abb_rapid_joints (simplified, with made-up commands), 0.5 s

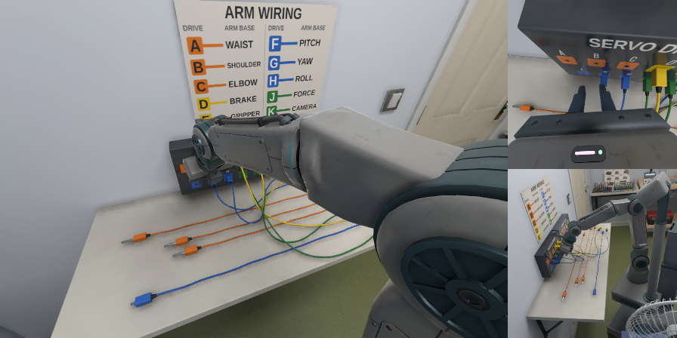R joints -31 1 13 107 -6 38 10, 444 344 108, 45 34 -82, 60 -80 0, 26. Torso joints 356. Base. Head 6 36. Camera 10 160 464, 81 9 -58, 11 -99 0
MoveAbsJ [-31.0,1.2,12.5,106.9,-6.4,37.7,10.1], v10, fine, tool0;
g_MoveTo 25.8;
Set_torso [355.7];
Set_base [0.0,0.0,0.0];
Set_head [6.1,35.6];

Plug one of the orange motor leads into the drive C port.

MoveAbsJ [-29.9,2.6,14.3,103.6,17.8,45.6,-34.6], v150, fine, tool0;
